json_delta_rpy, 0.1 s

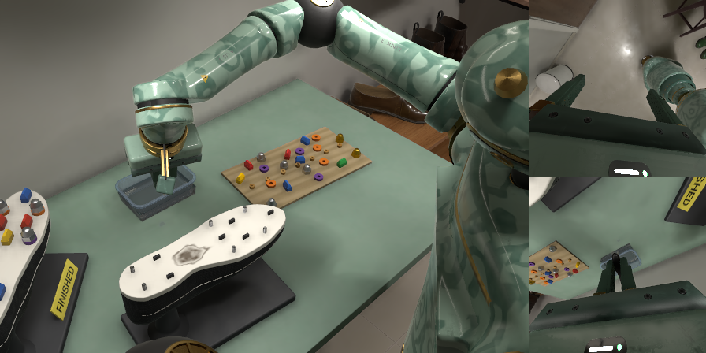R 589 -164 179, 21 -27 -94, 81 59 1, 11. L 202 579 300, 0 0 -100, 0 -100 0, 110. Base. Camera 273 466 787, 16 -74 -66, -97 -23 2

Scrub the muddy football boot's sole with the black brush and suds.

{"right": {"position": {"x": -12.6, "y": 17.6, "z": 11.6}, "rotation": {"roll": 1.8, "pitch": 1.2, "yaw": 1.9}, "grip": 0.00}}
